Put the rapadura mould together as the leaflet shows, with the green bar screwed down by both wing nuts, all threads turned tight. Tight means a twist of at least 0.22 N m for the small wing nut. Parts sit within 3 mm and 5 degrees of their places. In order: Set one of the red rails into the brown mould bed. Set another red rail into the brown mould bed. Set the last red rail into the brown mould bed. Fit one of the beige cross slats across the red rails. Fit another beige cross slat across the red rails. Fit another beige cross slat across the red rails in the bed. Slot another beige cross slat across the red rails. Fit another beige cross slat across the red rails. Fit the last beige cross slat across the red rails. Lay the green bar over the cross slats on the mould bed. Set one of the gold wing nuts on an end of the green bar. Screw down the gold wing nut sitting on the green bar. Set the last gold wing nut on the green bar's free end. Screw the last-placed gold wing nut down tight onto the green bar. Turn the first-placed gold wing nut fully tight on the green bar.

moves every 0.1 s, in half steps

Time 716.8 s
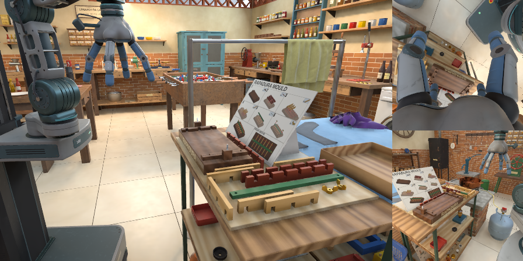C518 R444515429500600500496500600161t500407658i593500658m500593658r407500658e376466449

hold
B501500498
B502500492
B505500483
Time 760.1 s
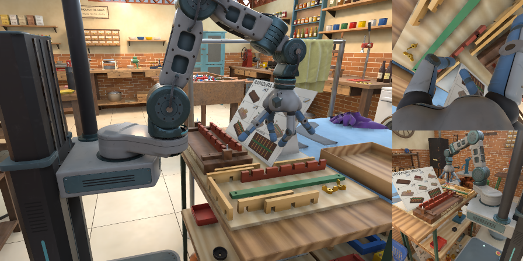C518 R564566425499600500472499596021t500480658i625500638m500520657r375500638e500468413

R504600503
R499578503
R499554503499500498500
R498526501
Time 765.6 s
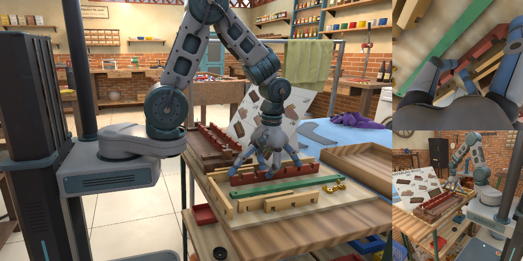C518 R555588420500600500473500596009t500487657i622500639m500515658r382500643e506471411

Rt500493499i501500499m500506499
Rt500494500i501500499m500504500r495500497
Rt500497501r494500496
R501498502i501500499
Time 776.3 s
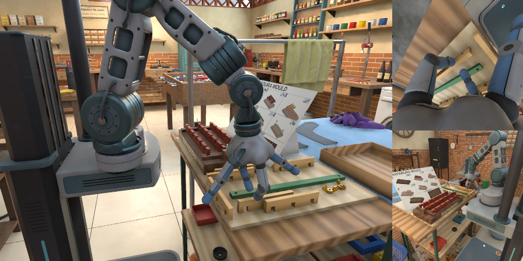C518 R536581382515599505472500596021t500480657i624500638m500520657r376500638e473468383

hold
hold
R501516502
R504530503
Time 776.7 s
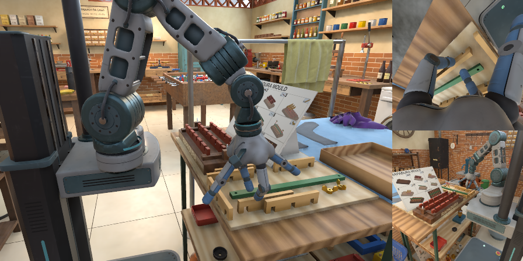C518 R536582382515599504472500596021t500480657i624500638m500520657r376500638e474469383

R505534502
R504528503
R501516502
hold
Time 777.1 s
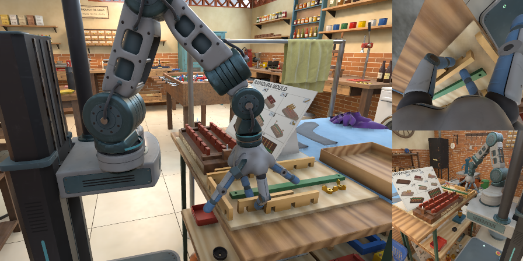C518 R537588382515599504472500596021t500480657i624500638m500520657r376500638e479470383

hold
Rt500504500m500495500
hold
Rt500505500m500495500
Rt500505500m500495500
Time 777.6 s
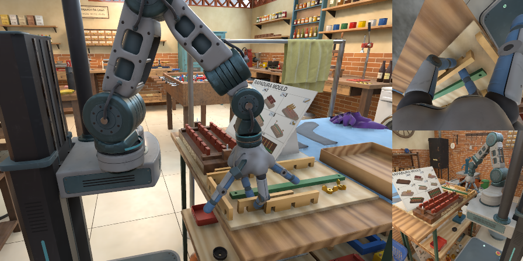C518 R537588382515599504472500596013t500484657i624500638m500516658r376500638e479470383

Rt500505500m500495500
Rt500503500m500495500
Rt500504497i499500501m500492495r502500501
Rt500510494i496500504m500484490r505500505
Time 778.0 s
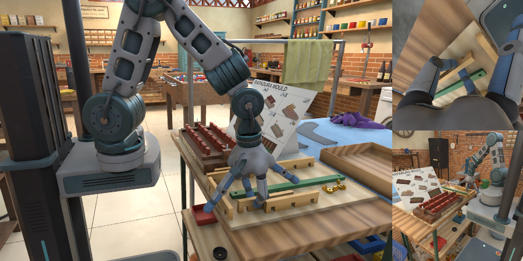C518 R537588382515599504472500596007t500487658i624500638m500513658r376500638e479470383

R501498502t500514491i493500506m500478485r507500506
R499482507i493500506r507500505
R495464516t500514492i493500505m500479487r507500505
R486452543i493500505r507500505
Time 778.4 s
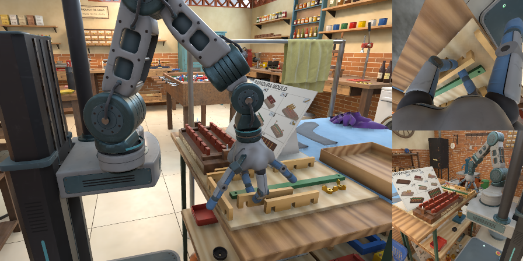C518 R536584384515599504472500596005t500488656i616500645m500512657r385500645e476469384

R477446570t500513493i493500505r507500505
R472444586i493500505r507500505
R471444589502500499500i493500505r507500504
R471444589i493500504r507500504
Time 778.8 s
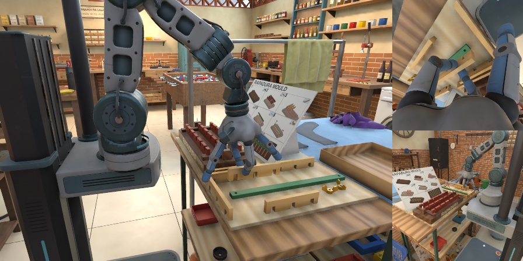C518 R531573401516599504472501596005t500488656i608500651m500512657r393500651e464466387

R470444591i496500502r508500504
R470444591r508500504
R471446593i497500502
R469450594i496500502
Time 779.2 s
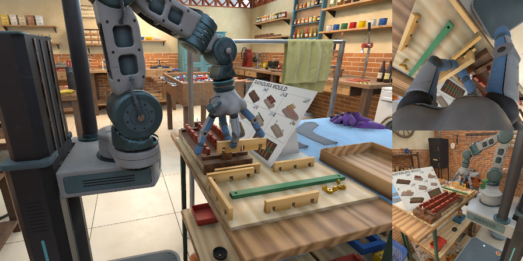C518 R525561420516599504472500596005t500488656i603500653m500512657r402500655e457466386

R468456597
R468464601500500500500
R467470604e539496520
R467480604i498500501
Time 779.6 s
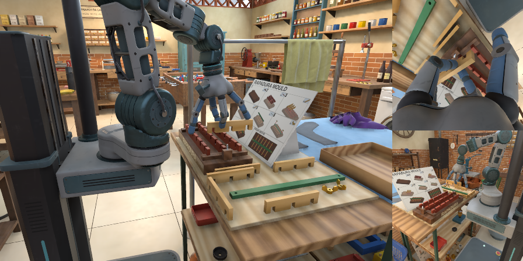C518 R519553441517599504473501596005t500488656i600500655m500512657r403500656e464466386

R465488603
R467498607
R467506607
R465516603502500499500
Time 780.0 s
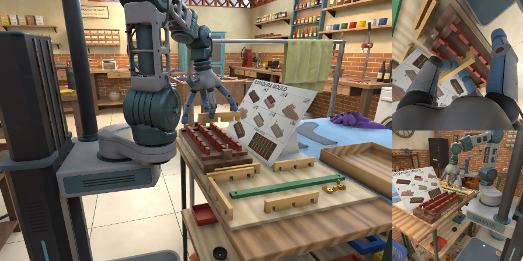C518 R512552464516599504473501596005t500488656i598500656m500512657r403500656e474465398

R467522602
R466528600
R466534600502498499500
R467536599
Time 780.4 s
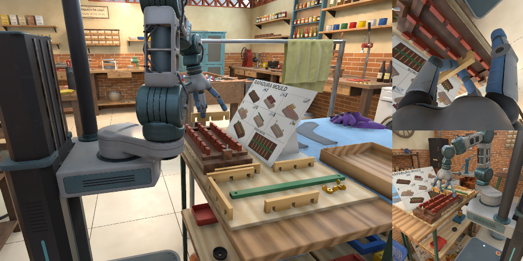C518 R505558485517598504473501596005t500488656i598500656m500512657r403500656e480467418

R469536599
R469534594
R472532586
R478526567
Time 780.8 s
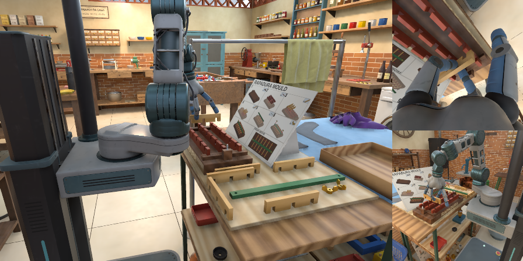C518 R498565505517598504473501596005t500488656i598500656m500512657r403500656e482471438

R485516546
R493508522
R498502505
R500500500502500499500
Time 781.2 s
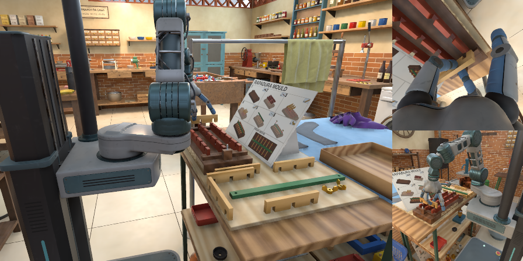C518 R496568512517598504473500596005t500488656i598500656m500512657r403500656e481473444

hold
hold
R500508500500498500500
R499518498
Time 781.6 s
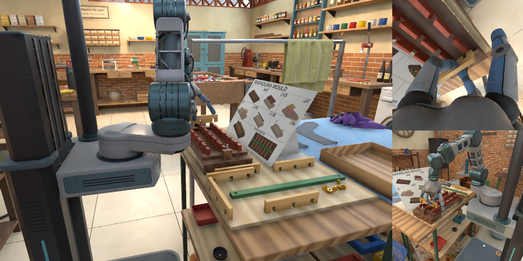C518 R496568512517598505472500596005t500488656i598500656m500512657r403500656e481473444

R500526500e496514504
R502526499e496514506
R501522497
R500514500
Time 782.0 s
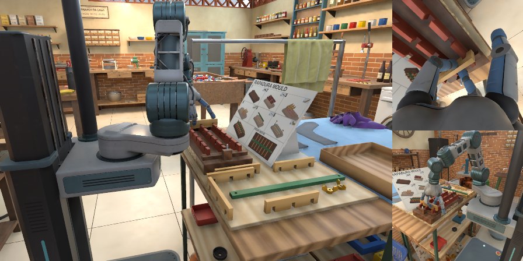C518 R496573512517598505472500596005t500488656i598500656m500512657r403500656e481475446

R500508500
R497504499
hold
R497504499
